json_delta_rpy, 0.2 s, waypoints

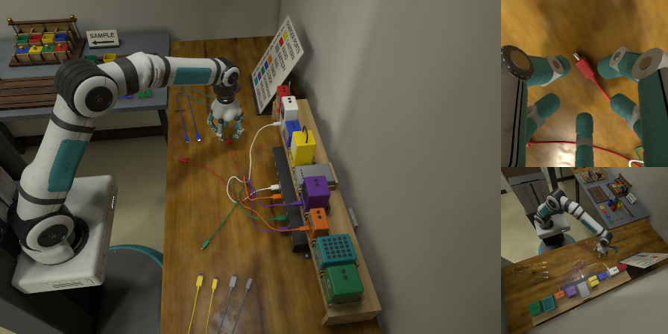R 539 382 61, -1 3 -100, 13 -99 -4, 52, tips 0 -34 147, 32 -10 147, 20 28 147, -20 27 147, -32 -11 146. Base. Camera 509 -465 906, 8 62 -78, 99 -12 1

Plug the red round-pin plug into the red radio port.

{"arm": {"position": {"x": 1.2, "y": -7.8, "z": 6.7}, "rotation": {"roll": -3.1, "pitch": -0.6, "yaw": 0.0}, "thumb": {"thumb_x": 0.0, "thumb_y": 0.4, "thumb_z": -0.1}, "index": {"index_x": 0.1, "index_y": 0.0, "index_z": 0.0}, "middle": {"middle_x": 0.3, "middle_y": 0.0, "middle_z": -0.1}, "ring": {"ring_x": 0.1, "ring_y": 0.0, "ring_z": 0.0}, "little": {"little_x": -0.1, "little_y": -0.1, "little_z": 0.0}}, "base": {"forward": 0.0, "left": 0.1, "turn_left": 0.0}}
